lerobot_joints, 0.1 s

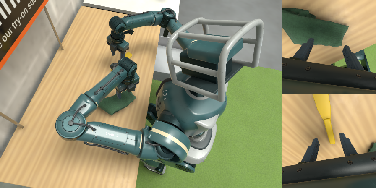R joints 91 36 -79 99 92 -101 161, 461 -140 239, 0 1 -100, -99 13 0, 52. L joints 105 23 -91 123 104 -87 71, 305 35 237, 0 0 -100, -47 -88 0, 73. Torso joints 254. Base. Camera 105 405 1002, 15 -46 -88, -88 -47 9
{"right_j1.pos": 90.5, "right_j2.pos": 36.2, "right_j3.pos": -78.8, "right_j4.pos": 99.5, "right_j5.pos": 92.5, "right_j6.pos": -100.5, "right_j7.pos": 160.7, "right_grip.pos": 47, "left_j1.pos": 104.8, "left_j2.pos": 23.3, "left_j3.pos": -90.7, "left_j4.pos": 122.8, "left_j5.pos": 104.4, "left_j6.pos": -87.2, "left_j7.pos": 71.1, "left_grip.pos": 67, "t1.pos": 253.9, "forward.pos": 0.0, "left.pos": 0.0, "turn_left.pos": 0.0}

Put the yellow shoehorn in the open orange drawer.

{"right_j1.pos": 90.5, "right_j2.pos": 36.2, "right_j3.pos": -78.8, "right_j4.pos": 99.5, "right_j5.pos": 92.4, "right_j6.pos": -100.6, "right_j7.pos": 160.7, "right_grip.pos": 47, "left_j1.pos": 106.2, "left_j2.pos": 30.7, "left_j3.pos": -91.3, "left_j4.pos": 123.9, "left_j5.pos": 105.6, "left_j6.pos": -88.2, "left_j7.pos": 68.3, "left_grip.pos": 79, "t1.pos": 253.9, "forward.pos": -0.2, "left.pos": -0.1, "turn_left.pos": 0.0}
